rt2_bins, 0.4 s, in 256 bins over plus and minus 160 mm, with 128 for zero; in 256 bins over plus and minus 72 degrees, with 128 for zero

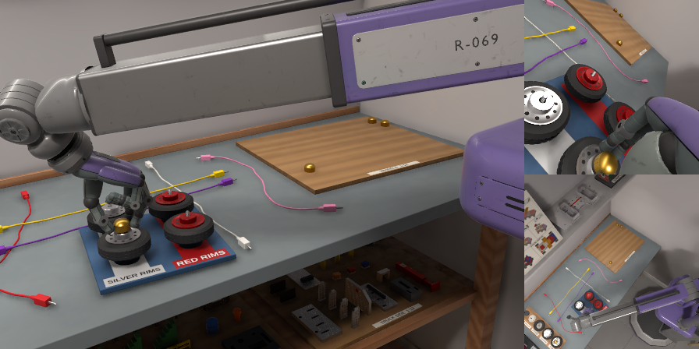R 544 462 79, 0 0 -100, 3 -100 0, 22, tips 15 28 122, 23 64 123, 6 66 123, -8 29 64, -17 31 56. Base. Camera -196 693 447, 77 -52 -37, -57 -82 -3

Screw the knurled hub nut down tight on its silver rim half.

0 128 128 129 128 128 130 174 128 128 128 128 131 128 128 129 128 127 129 137 128 129 135 128 128 128
